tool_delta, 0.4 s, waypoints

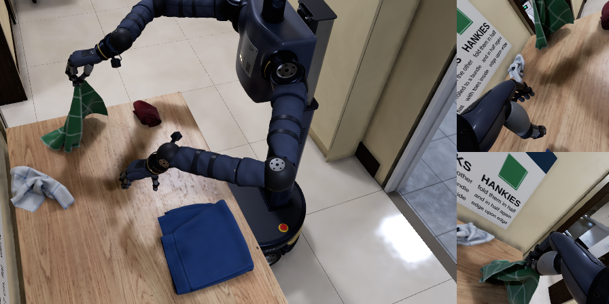R -454 990 1185, -35 93 -9, -91 -36 -21, 0, tips 14 42 125, 21 51 126, 2 49 126, -13 47 122, -28 49 109. L -203 1138 876, 0 100 0, 95 0 -30, 70, tips 15 -4 124, 21 -89 125, 4 -89 125, -12 -89 122, -27 -92 108. Base. Camera 2046, 5 74 67, 100 -6 0

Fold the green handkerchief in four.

R514505430484506487500t505533482i498480491m502491495l500500500 L500500500500500500501t500500500i500500500m500500500r500500500l500500500
